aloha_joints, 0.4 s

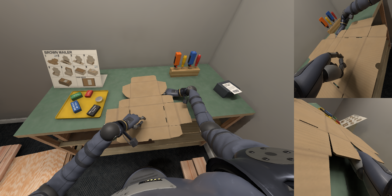R joints 31 24 1 55 76 -73 -82, 615 -291 839, 19 30 -94, 51 79 35, 29, tips 56 104 74, 27 143 97, 4 153 103, -18 145 97, -40 121 88. L joints 17 23 -50 125 19 -70 16, 397 -21 914, 11 -13 -99, -68 71 -17, 0, tips 33 -78 94, 29 -110 121, 6 -40 64, -10 -38 59, -22 -38 55. Torso joints 766. Base. Head -13 49. Camera 126 -18 1475, 64 -15 -75, -23 -97 0
[0.301, 0.403, -0.881, 2.178, 0.330, -1.214, 0.280, 0.00, 0.033, -0.078, 0.094, 0.029, -0.110, 0.121, 0.006, -0.040, 0.064, -0.010, -0.038, 0.059, -0.022, -0.038, 0.055, 0.533, 0.412, 0.015, 0.953, 1.331, -1.280, -1.423, 0.30, 0.056, 0.104, 0.074, 0.027, 0.143, 0.097, 0.004, 0.153, 0.103, -0.018, 0.145, 0.097, -0.040, 0.121, 0.088, 0.766, 0.000, 0.000, 0.000, -0.233, 0.849]

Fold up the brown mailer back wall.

[0.273, 0.305, -0.900, 1.976, 0.178, -1.010, 0.302, 0.00, 0.033, -0.078, 0.094, 0.029, -0.110, 0.121, 0.006, -0.040, 0.064, -0.010, -0.038, 0.059, -0.022, -0.038, 0.054, 0.531, 0.412, 0.015, 0.957, 1.331, -1.280, -1.421, 0.30, 0.056, 0.105, 0.074, 0.027, 0.143, 0.097, 0.005, 0.154, 0.102, -0.017, 0.145, 0.098, -0.040, 0.123, 0.085, 0.766, 0.000, 0.000, 0.000, -0.232, 0.849]
